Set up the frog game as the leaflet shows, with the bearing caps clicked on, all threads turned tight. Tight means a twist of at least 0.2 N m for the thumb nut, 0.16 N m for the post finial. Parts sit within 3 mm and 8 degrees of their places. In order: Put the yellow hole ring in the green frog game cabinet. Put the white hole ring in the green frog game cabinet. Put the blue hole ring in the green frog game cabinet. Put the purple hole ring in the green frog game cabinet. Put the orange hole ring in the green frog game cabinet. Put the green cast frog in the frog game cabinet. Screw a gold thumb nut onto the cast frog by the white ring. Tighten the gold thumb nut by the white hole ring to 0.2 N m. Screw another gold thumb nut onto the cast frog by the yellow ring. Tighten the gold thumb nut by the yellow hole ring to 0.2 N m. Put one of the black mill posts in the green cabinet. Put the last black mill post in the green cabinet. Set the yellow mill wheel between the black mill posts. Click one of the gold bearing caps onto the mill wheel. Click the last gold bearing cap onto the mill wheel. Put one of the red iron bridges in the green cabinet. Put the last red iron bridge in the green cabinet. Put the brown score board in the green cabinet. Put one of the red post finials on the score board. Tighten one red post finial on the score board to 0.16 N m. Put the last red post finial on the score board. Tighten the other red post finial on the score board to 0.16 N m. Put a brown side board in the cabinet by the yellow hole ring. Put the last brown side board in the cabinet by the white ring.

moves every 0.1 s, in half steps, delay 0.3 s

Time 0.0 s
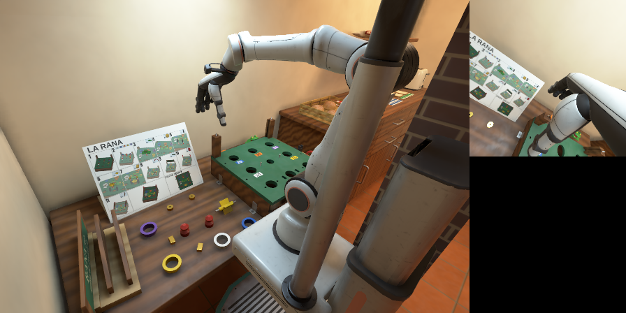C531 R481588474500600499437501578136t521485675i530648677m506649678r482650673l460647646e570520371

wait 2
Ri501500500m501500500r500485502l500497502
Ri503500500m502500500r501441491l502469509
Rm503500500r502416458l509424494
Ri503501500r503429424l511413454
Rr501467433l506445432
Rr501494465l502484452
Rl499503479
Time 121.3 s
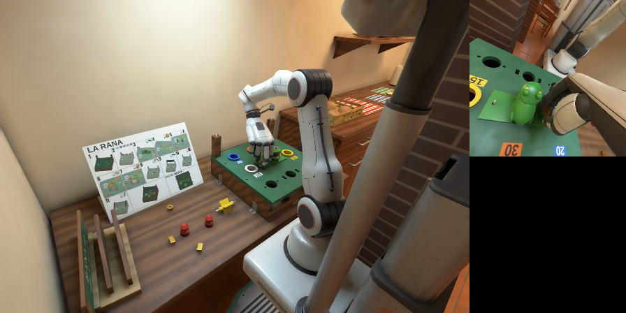C531 R538643480501600499530499405012t512550675i535581677m509586678r486560580l469559572e554543419

Rt520539483
hold
Rt511521494i497491497m500489496
Rt499500500i500499500m499500500
Rt500499500i500501500m500501500
Rt500499500i500501500m500502500
Rt501499499i500502499m500502499
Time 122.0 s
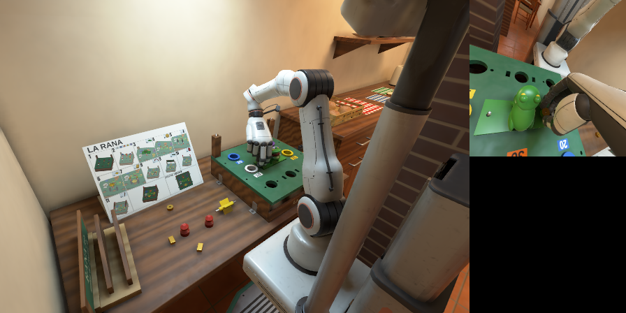C531 R538643480501600499516499401011t512551675i535582677m508584678r485561579l469559572e556543420

R501498498t501498499i500502499m500503499
Rt505491500i500509500m500508500r500498505l501498505
Rt509489501i500512500m501507500l500498505
Rt508493501i498508501r500497510l501497508
Rt505498501i498502501l500499505
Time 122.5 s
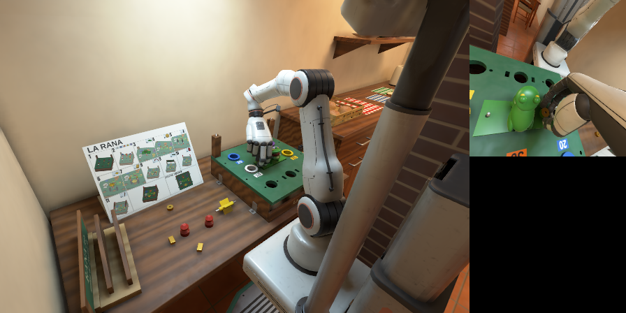C531 R538642480501600499515499401018t511547675i536585677m508587678r485561579l469559572e556543420

R501498498500490500500r500500505l501500504
R501498498500474500500r500500503l501500502
R501498498500460500500r500500503l501500502
R501498498500452500500l500500502
R501500498500448500500r500499502l500500502
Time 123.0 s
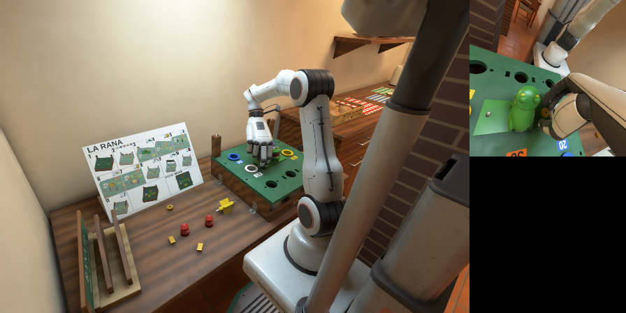C531 R538642480500600499518499402035t521538676i534595678m509594678r486558590l469556581e556543420

R501500498500446500500
R501498498501444498500l501499501
R501498498502446499500
R500498500502460501500
R501498498500482500500
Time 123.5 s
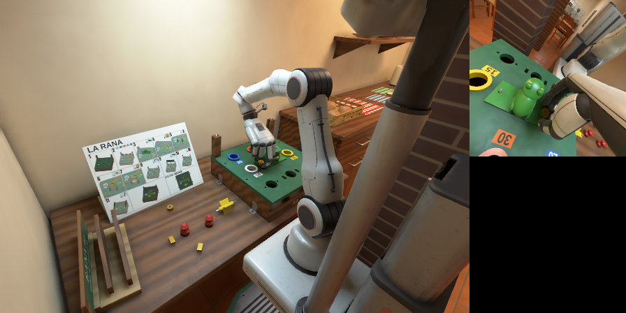C531 R538642480500600499560499420035t521538676i534594678m509594678r486557593l469556584e552541415

hold
hold
R500498500t501497500i500503500m500503500
R500496500
R501496498t500498500
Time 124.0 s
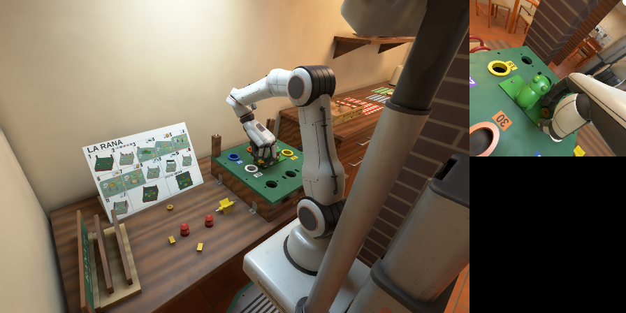C531 R538642480500600500581500441035t521538676i534594678m509594678r486557594l470555584e552539410

hold
hold
R502498499
R502494499
R501490498
R500478500
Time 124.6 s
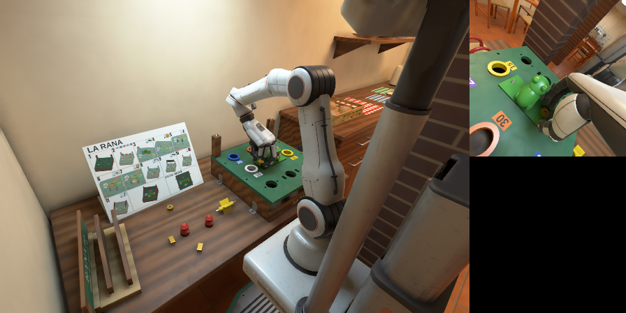C531 R538642480500600500581500441040t521536676i534597678m509597678r486557594l470555584e552539410

R500464500
R502454499
R501448498
R499446498500498500500
R495450496
